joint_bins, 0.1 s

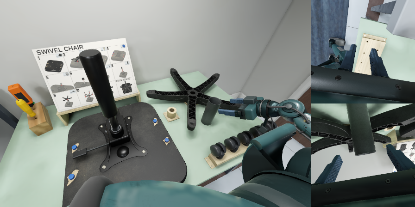R joints 131 131 -134 109 -80 42 -48, 370 -498 169, 80 25 -54, -31 95 -1, 95. L joints 46 121 -78 131 90 -56 -78, 197 473 160, 0 0 -100, 100 0 0, 30. Torso joints 257. Base. Head -22 44. Camera 105 -31 589, 67 -28 -69, -38 -92 0

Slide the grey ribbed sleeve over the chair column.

133 122 118 124 126 121 130 212 128 128 128 128 128 128 128 69 128 128 128 128 128 128
